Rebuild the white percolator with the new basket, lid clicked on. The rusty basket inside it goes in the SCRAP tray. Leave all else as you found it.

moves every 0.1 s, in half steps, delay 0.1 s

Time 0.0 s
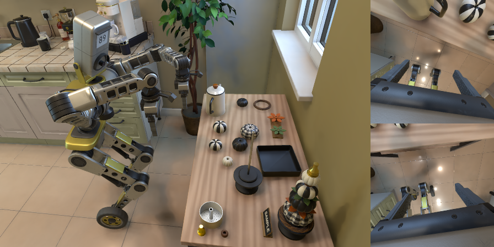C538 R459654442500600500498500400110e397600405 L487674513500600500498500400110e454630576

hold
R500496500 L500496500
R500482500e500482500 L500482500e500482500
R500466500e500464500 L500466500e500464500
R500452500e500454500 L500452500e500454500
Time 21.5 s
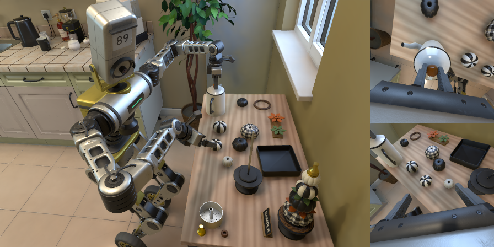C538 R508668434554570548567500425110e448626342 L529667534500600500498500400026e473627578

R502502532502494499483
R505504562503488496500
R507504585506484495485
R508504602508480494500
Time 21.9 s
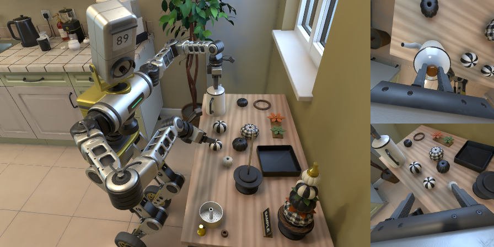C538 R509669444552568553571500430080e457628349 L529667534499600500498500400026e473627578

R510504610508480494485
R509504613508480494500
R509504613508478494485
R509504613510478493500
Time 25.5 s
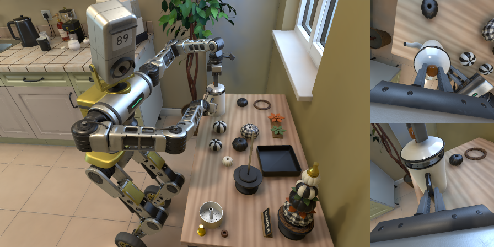C538 R521686516534554577591500460013e480643407 L529664534499600500498500400026e474627577

hold
hold
R499496494 L500492500
R495490485 L500480500
R487480468 L512466488
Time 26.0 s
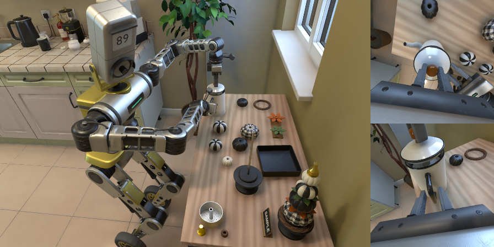C538 R521685516534554577591500460031e480643405 L529663534499600500498500400026e475627577

R480470448 L528460469
R479466426498502501506 L547462449
R478470411495506503500 L562472434
R479476404494510505506 L566494429
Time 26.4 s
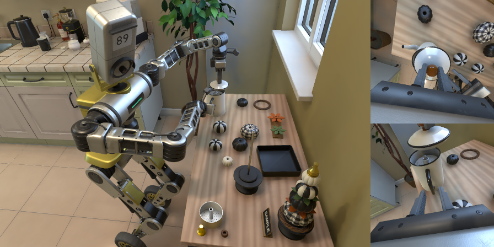C538 R517680505535554577591500459037e480640394 L534656528499600500498500400026e485628572

R484482399494512505500 L565522432
R486488399492512506507 L554554441
R486488399492512506500 L542580454
R485488397491512504507 L531596468e510520489
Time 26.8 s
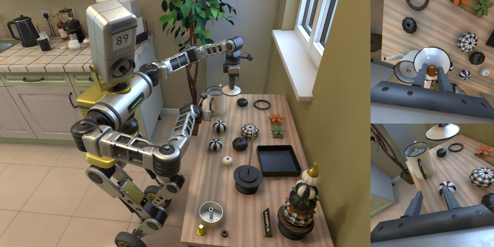C538 R513675481539560570587501450050e473634371 L549662512499600500498500400026e502633559

R485488397493512503500 L521604479
R485488397492512506506 L514606487
R485488397492512506500 L509608491499500498500
R486488400492512506506 L505598496
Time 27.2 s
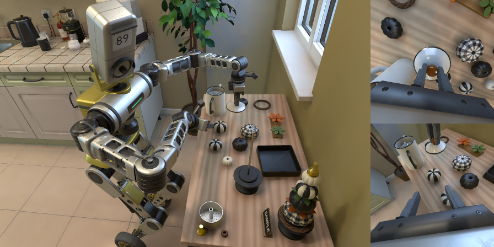C538 R510673462543564564583501444063e465630358 L553681508499600500498500400026e503637558

R487490407494510505500 L502582499
R489492425495508503500 L500558500
R492494451496506502500 L498536501
R496498473 L500518500
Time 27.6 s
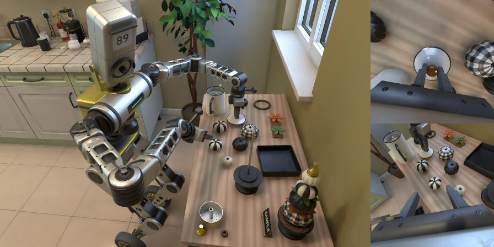C538 R507670441546568557578500437069e451625344 L554700507500600500498500400026e502642557

hold
R502500499498500501500 L500506500500500500518
hold
hold
